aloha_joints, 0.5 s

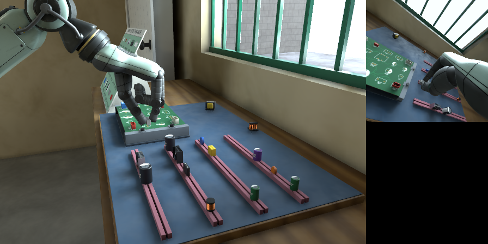R joints -1 1 123 0 -80 2, 580 33 99, 12 2 -99, 99 0 12, 0, tips 20 44 149, 22 68 150, 8 53 78, -13 51 69. Torso joints 696. Base. Camera 551 -527 291, 18 92 -35, 98 -19 -2
[-0.024, 0.019, 2.139, 0.000, -1.393, 0.035, 0.00, 0.020, 0.044, 0.149, 0.022, 0.068, 0.150, 0.008, 0.053, 0.078, -0.013, 0.051, 0.069, 0.696, 0.000, 0.000, 0.000]

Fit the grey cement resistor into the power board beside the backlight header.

[-0.324, -0.047, 2.168, -0.193, -1.365, 0.291, 0.00, 0.020, 0.050, 0.147, 0.023, 0.062, 0.149, 0.008, 0.053, 0.079, -0.013, 0.051, 0.069, 0.696, 0.000, 0.000, 0.000]
